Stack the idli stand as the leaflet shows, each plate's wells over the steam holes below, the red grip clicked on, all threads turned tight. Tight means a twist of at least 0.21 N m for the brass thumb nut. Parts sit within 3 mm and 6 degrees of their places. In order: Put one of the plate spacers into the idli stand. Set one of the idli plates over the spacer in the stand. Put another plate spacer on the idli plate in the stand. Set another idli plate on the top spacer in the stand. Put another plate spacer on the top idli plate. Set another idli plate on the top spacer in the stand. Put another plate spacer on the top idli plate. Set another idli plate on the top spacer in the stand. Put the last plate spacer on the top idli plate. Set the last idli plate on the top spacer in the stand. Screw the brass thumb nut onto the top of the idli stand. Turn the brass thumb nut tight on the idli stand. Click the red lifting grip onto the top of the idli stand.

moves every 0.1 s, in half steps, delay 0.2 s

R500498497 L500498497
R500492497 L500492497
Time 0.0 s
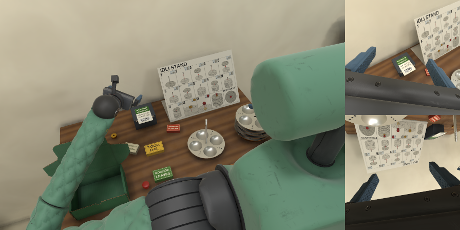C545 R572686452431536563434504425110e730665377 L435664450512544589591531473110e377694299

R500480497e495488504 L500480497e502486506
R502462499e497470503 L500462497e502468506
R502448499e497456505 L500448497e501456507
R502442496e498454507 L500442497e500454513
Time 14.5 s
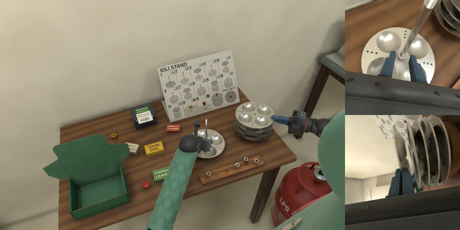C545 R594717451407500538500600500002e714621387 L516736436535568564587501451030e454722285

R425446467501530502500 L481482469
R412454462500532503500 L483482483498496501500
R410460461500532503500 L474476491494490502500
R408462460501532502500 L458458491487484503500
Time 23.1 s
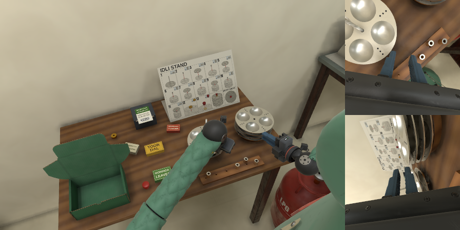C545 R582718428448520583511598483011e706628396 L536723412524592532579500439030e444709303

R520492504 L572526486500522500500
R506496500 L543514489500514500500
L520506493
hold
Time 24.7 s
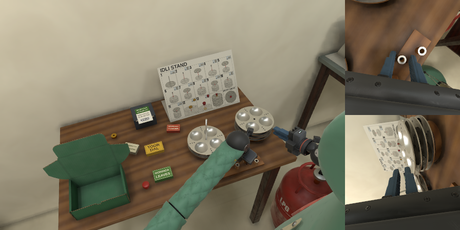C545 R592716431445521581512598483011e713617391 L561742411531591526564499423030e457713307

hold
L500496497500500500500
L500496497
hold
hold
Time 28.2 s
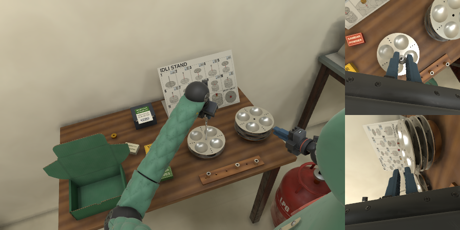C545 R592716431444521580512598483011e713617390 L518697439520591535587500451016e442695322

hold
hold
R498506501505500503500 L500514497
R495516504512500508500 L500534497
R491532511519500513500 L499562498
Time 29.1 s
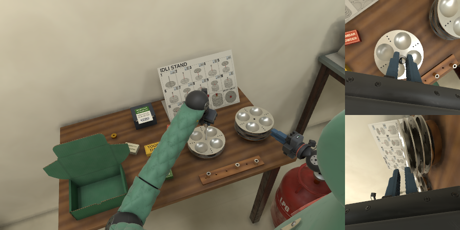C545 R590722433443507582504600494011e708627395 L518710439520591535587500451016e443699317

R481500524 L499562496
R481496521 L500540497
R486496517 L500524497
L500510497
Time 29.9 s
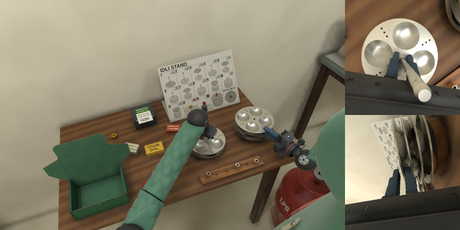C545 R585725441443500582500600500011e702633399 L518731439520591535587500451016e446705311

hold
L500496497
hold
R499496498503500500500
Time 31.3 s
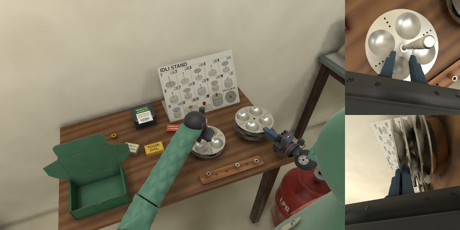C545 R585725441443500582500600500002e702634399 L514728432520591535587500451030e441705306

R500468497 L499482472500504500500
R495450497500496500500 L506488445500508500500e489508475
R485436494500488500500 L507498418500510500500e484516453
R463420487503480500500 L505512401500512500500e478518437
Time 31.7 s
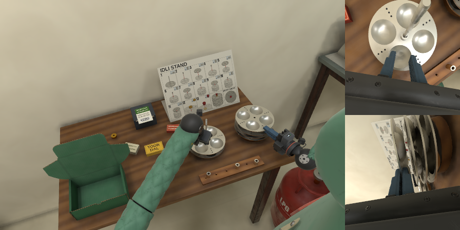C545 R585722441443500582500600500002e703632398 L512725426520591535587500450030e437705302

R440414482503472500500 L506518395500512500500
R425418480501468502500 L507526400500510500500
R421424481501468502500 L506524411500508500500
R414436479501468502500 L506520432500506500500
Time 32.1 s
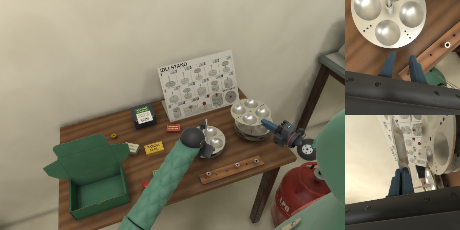C545 R577708439433500574500600500002e707623396 L513727407523591534582500443030e432709288

R404446476501468502500 L504512455499506498500
R397462475501468502500 L502504477
R393474473501466502500
R396492473502468499500e445540547
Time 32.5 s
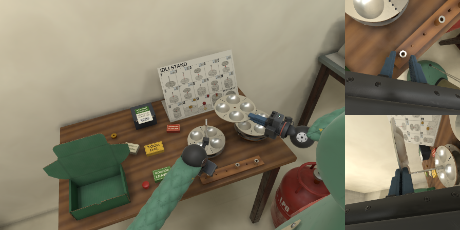C545 R560695435418500557500600500002e707621397 L515731393525591533579500439030e428711276

R403502475502472499500
R428510480501480502500
R461516485501488502500
R484510490
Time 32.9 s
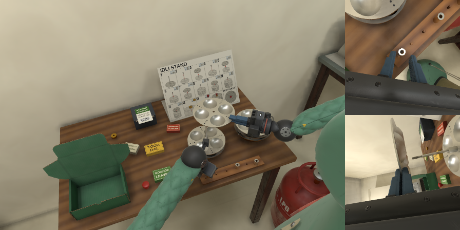C545 R538693430407500537500600500002e698628405 L515732392525591532579500439030e428711275

R496502495500498500500
hold
hold
hold
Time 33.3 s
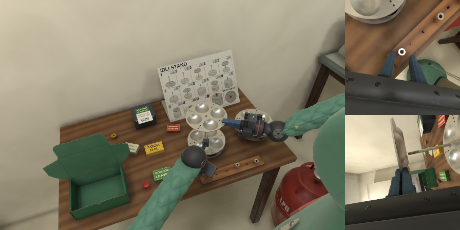C545 R533695429405500531500600500002e694632407 L515732392525591532579500439030e428711275

R497500497
R499506498
R500508497
R500508497
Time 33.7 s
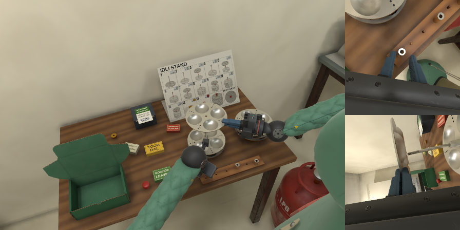C545 R533696429405500531500600500002e694632408 L515732392525591532579500439030e428711275

R499506496
R500508497
R500508497
R500508497
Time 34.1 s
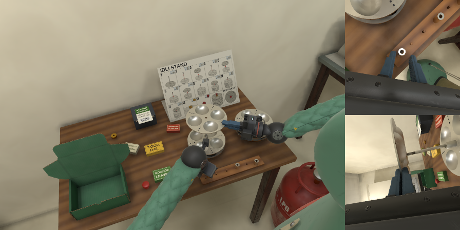C545 R533698429405500531500600500002e693633408 L515732392525591532579500439030e428711275

R500508497
R500506497
hold
hold
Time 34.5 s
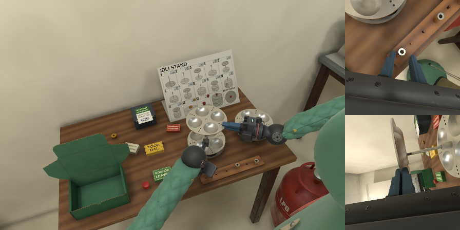C545 R533701429405500531500600500002e693634408 L515732392525591532579500439030e428711275

hold
R497508497 L503510503
R497524497500500500500 L508524509
R499546496499500496500 L510536512
R500562497499500493500e476524512 L509538511501500502500
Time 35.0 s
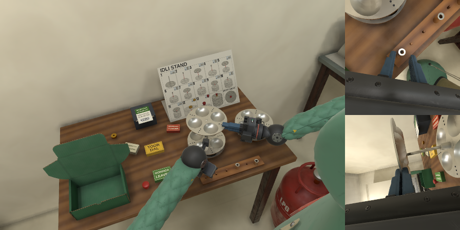C545 R533702429405500531500600500002e692635408 L515732392525591532579500439030e428711276

R500572497498500491500e472528513 L507534505
R497570497496500493500e473530512 L503522500500500500470
R499558496498500494500e477528509 L502510499
R499544496
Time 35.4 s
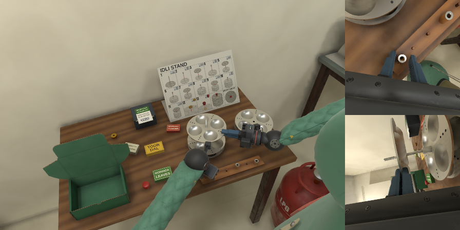C545 R533715429405505531504600499002e688639410 L517740395525591532579500439030e431713276

R499526496
R500516497502500499522
R499504498
R499500498500500500500
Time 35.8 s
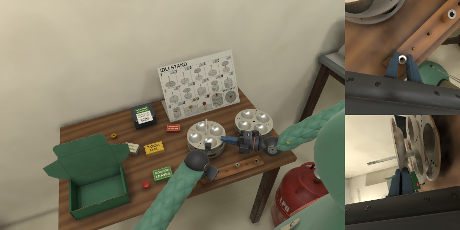C545 R533725429405508531507600497002e685644411 L517742395525591532579500439016e431713276

hold
hold
hold
R510496494 L499484498
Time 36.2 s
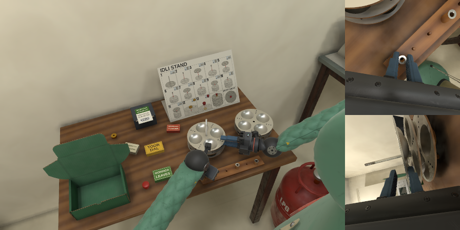C545 R533726429405508531508600498024e685645411 L517742395525591532579500439016e431713276

R522496489 L500466500
R537498485 L500444513500498500500
R545498482 L502428527500494500500
R541498484499500498500 L501416544500494500500e514484566
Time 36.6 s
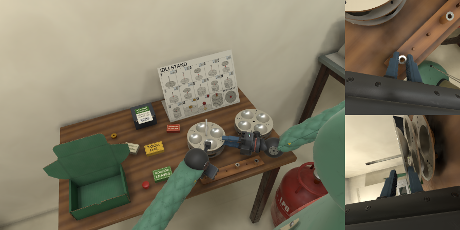C545 R535726428405508531508600498024e686644410 L517739395525591532579500439016e431712277

R532496488499502498487 L500412555500494500500
R526496496 L501412562500492500500
R532494504500506497500 L500412565500492500500
R556490513500512497500 L500414568501492502500
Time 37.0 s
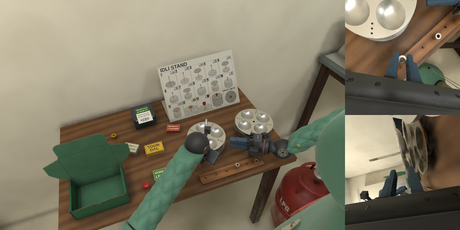C545 R544726426406509532508600497024e692640407 L517723404524591533581500442016e432709288

R581486518499518496500 L500416565501494502500
R599486524496522495500 L503414568500492500500e528462586
R600486525496522495500 L501420570500492500500e533462582
R600486525498520494500 L502438574503492500500
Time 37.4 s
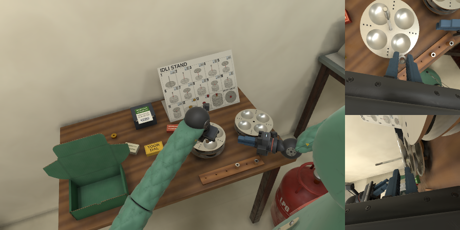C545 R555725429409511539510599495011e699634402 L517706419521591534584500446016e435702306

R601486527498520494500 L501456575503494500500
R603486528499522496500 L500488555500496500500
R599486527499522496500 L499512527
R600486525498522494500 L498514510
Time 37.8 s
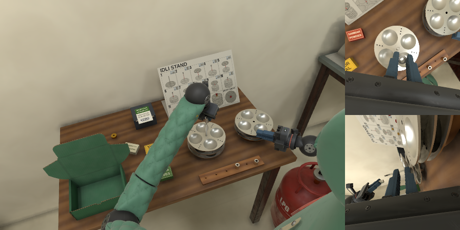C545 R577723435416516552513599491011e709622395 L518693435520591535587500451016e441694321

R589484522496520495500 L499502498
R568488516497516497500
R546492511499510498500
R521496503
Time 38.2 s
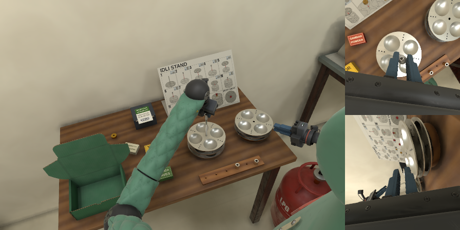C545 R597721441426520564515598487011e715611388 L518695439519592535588500452016e442693323

R506498500500502500500
hold
R497496497
hold
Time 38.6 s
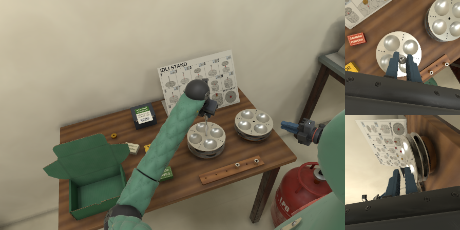C545 R604720442429521567515598485011e717608386 L518695439519592535587500452016e442693323

hold
L499496496
L499496496
hold
hold
